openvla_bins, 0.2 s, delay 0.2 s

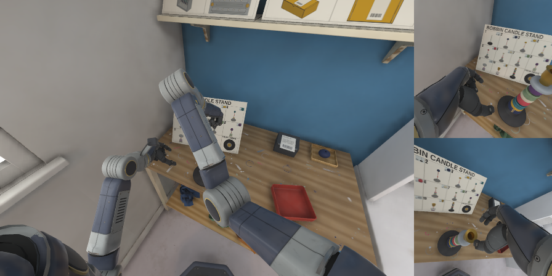R 0 -37 579, 0 72 70, 72 -48 50, 47, tips 15 16 124, 24 78 125, 6 78 125, -10 41 66, -22 39 60. L -154 76 646, 59 37 71, 39 64 -66, 44, tips 15 -6 125, 15 -87 125, 6 -43 75, -10 -40 66, -21 -39 60. Base. Camera 706, 0 -71 -70

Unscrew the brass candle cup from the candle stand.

125 141 139 128 125 125 125 128 128 128 128 128 128 128 128 128 128 128 128 128 128 128 128 128 128 128 128 128 116 128 128 128 128 128 128 128 128 128 128 128 128 128 128 128 128 128 128
